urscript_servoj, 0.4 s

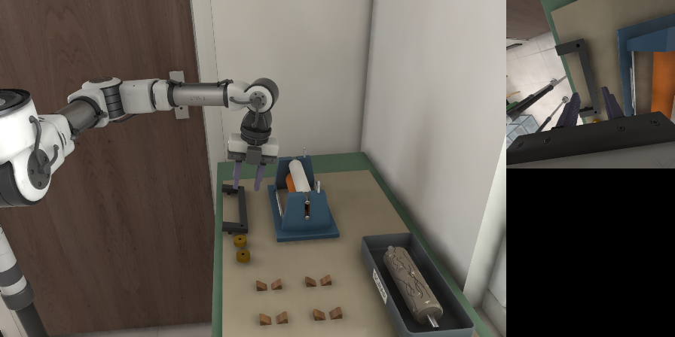R joints -74 88 89 104 -91 -103 72, 658 197 89, -20 5 -98, 96 -21 -20, 40. Torso joints 632. Base. Camera 463 -614 583, 22 85 -48, 96 -28 -5
servoj([-1.2918, 1.5366, 1.5552, 1.8196, -1.5952, -1.7914, 1.2545])
rq_move(162)
set_torso([0.632])
set_base([0.000, 0.000, 0.0000])

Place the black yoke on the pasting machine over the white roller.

servoj([-1.3016, 1.5665, 1.6275, 1.8276, -1.6054, -1.7143, 1.2593])
rq_move(176)
set_base([0.000, 0.000, 0.0001])
